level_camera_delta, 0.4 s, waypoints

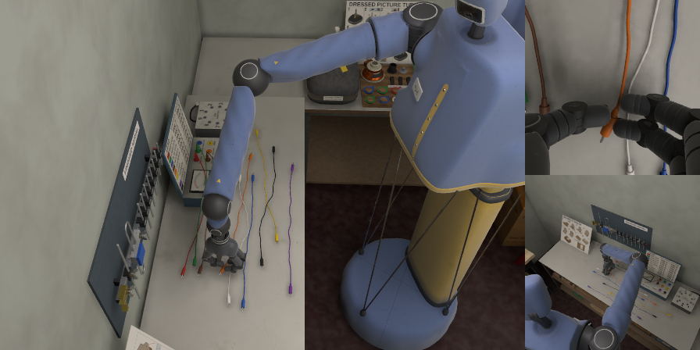R -162 1679 966, 0 100 0, 99 -1 -16, 5, tips 0 -13 158, 15 17 159, -15 12 160. Base. Camera 2503, -1 77 64, 100 2 0

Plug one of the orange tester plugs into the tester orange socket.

R500495500500500500495t500506497i500496499m500495498 B500500499
